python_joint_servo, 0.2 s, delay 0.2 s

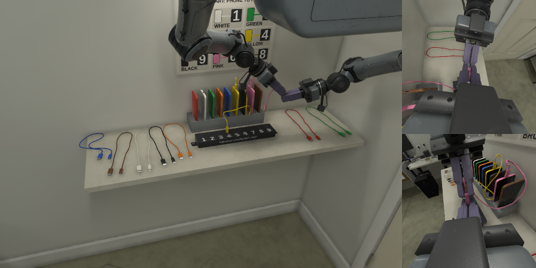R joints 6 31 -17 64 -68 22 -12, 405 -185 963, 24 92 -31, 97 -26 0, 7. L joints 40 2 -64 57 -58 -4 12, 409 -167 993, -19 -72 -66, -97 26 0, 7. Torso joints 748. Base. Camera -553 434 1514, 80 -23 -56, -27 -96 1
right.servo_j([0.099, 0.548, -0.292, 1.117, -1.188, 0.392, -0.207])
right.gripper.move(0.007)
left.servo_j([0.703, 0.044, -1.115, 0.997, -1.005, -0.073, 0.203])
left.gripper.move(0.007)
torso.move(0.748)
base.move(0.000, 0.000, 0.000)

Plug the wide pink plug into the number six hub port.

right.gripper.move(0.026)
left.gripper.move(0.000)
